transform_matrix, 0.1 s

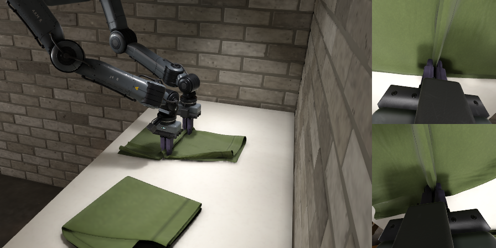R 476 -35 19, 0 0 -100, 100 -2 0, 10. L 480 160 17, 1 0 -100, -100 2 -1, 8. Base. Camera 951 -1037 658, -34 84 -43, 92 38 3
right matrix: 0.017 1.000 0.003 0.476 1.000 -0.017 -0.003 -0.035 -0.003 0.004 -1.000 0.019; gripper: 0.010
left matrix: -0.022 -1.000 0.006 0.480 -1.000 0.021 -0.004 0.160 0.004 -0.006 -1.000 0.017; gripper: 0.008
base: 0.000 0.000 0.000

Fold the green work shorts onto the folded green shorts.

right matrix: 0.017 1.000 0.003 0.474 1.000 -0.017 -0.003 -0.037 -0.003 0.004 -1.000 0.018; gripper: 0.005
left matrix: -0.020 -1.000 0.003 0.478 -1.000 0.020 -0.001 0.161 0.001 -0.003 -1.000 0.018; gripper: 0.005
